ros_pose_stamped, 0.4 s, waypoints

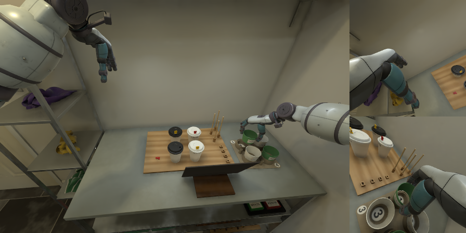R 715 -558 148, -1 0 -100, 85 52 -1, 75, tips 22 9 154, 34 105 155, 10 104 155. L 743 196 561, 0 0 -100, -100 0 0, 119, tips 22 14 152, 30 -130 154, 6 -130 154. Base. Camera 137 -10 748, 81 -10 -58, -12 -99 0
right_pose: {position: {x: 0.7146, y: -0.5575, z: 0.1482}, orientation: {x: -0.489, y: -0.872, z: 0.000, w: 0.005}}
right_gripper: {position: 0.0748}
right_thumb: {thumb_x: 0.0222, thumb_y: 0.0093, thumb_z: 0.1536}
right_index: {index_x: 0.0337, index_y: 0.1050, index_z: 0.1549}
right_middle: {middle_x: 0.0095, middle_y: 0.1040, middle_z: 0.1546}
left_pose: {position: {x: 0.7426, y: 0.1962, z: 0.5612}, orientation: {x: -0.707, y: 0.707, z: 0.002, w: 0.002}}
left_gripper: {position: 0.1190}
left_thumb: {thumb_x: 0.0215, thumb_y: 0.0136, thumb_z: 0.1519}
left_index: {index_x: 0.0299, index_y: -0.1296, index_z: 0.1536}
left_middle: {middle_x: 0.0058, middle_y: -0.1301, middle_z: 0.1545}
base: {forward: 0.0000, left: 0.0000, turn_left: 0.000}

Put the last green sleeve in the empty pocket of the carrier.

right_pose: {position: {x: 0.7451, y: -0.5596, z: 0.1032}, orientation: {x: -0.490, y: -0.872, z: 0.002, w: 0.000}}
right_gripper: {position: 0.0734}
right_thumb: {thumb_x: 0.0216, thumb_y: 0.0110, thumb_z: 0.1536}
right_index: {index_x: 0.0337, index_y: 0.1045, index_z: 0.1551}
right_middle: {middle_x: 0.0085, middle_y: 0.1039, middle_z: 0.1546}
left_pose: {position: {x: 0.7429, y: 0.1960, z: 0.5613}, orientation: {x: -0.707, y: 0.707, z: 0.002, w: 0.001}}
base: {forward: 0.0001, left: 0.0000, turn_left: 0.000}
